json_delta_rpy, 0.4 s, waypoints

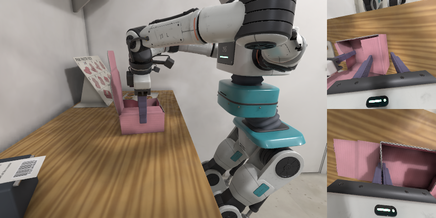R 516 -30 15, -1 -2 -100, -13 99 -2, 3. L 487 186 81, 5 -36 -93, -12 92 -36, 68. Base. Camera 422 812 290, -2 -95 -30, -100 2 -1

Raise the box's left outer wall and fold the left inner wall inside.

{"right": {"position": {"x": 0.0, "y": 0.8, "z": -6.0}, "rotation": {"roll": -1.7, "pitch": -0.6, "yaw": -0.1}, "grip": 0.00}, "left": {"position": {"x": 4.7, "y": -15.1, "z": -25.0}, "rotation": {"roll": 12.6, "pitch": 2.0, "yaw": 0.4}, "grip": 0.40}}
